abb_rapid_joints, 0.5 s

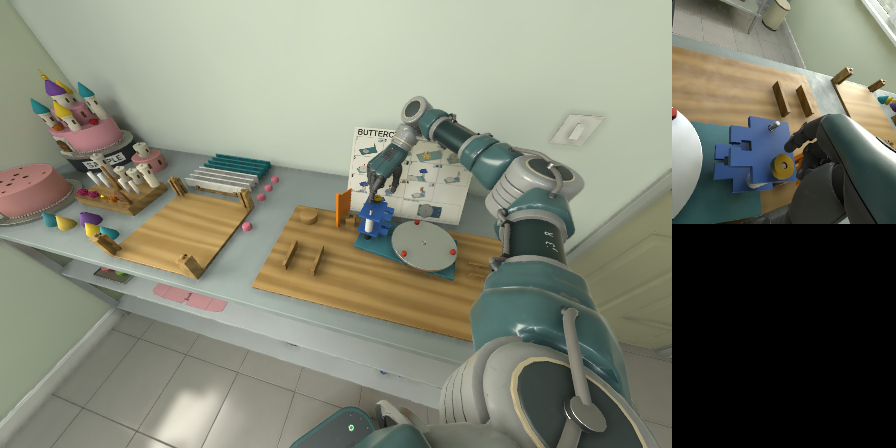R joints 86 64 -83 59 123 -100 -98, 517 -415 145, -1 1 -100, -12 99 1, 51, tips 15 2 124, 15 92 125, 6 43 74, -10 40 66, -21 39 60. Torso joints 719. Base. Head -29 46. Camera 124 -45 561, 61 -33 -72, -48 -88 0
MoveAbsJ [86.3,64.0,-83.0,58.6,123.4,-99.6,-98.4], vmax, fine, tool0;
g_MoveTo 50.8;
Set_thumb [15.1,1.7,124.2];
Set_index [15.3,91.9,125.1];
Set_middle [6.5,43.1,73.8];
Set_ring [-9.8,40.4,65.9];
Set_little [-21.5,38.8,59.8];
Set_torso [718.9];
Set_base [0.0,0.0,0.0];
Set_head [-28.7,45.9];

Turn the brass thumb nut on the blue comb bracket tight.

MoveAbsJ [86.7,60.2,-82.9,50.0,121.5,-102.1,-102.4], vmax, fine, tool0;
g_MoveTo 50.5;
Set_thumb [14.8,1.8,124.0];
Set_index [15.6,91.5,125.3];
Set_middle [6.5,43.2,73.5];
Set_ring [-9.8,40.9,66.0];
Set_little [-21.2,39.4,59.3];
Set_base [0.1,0.0,0.0];
Set_head [-28.6,45.9];
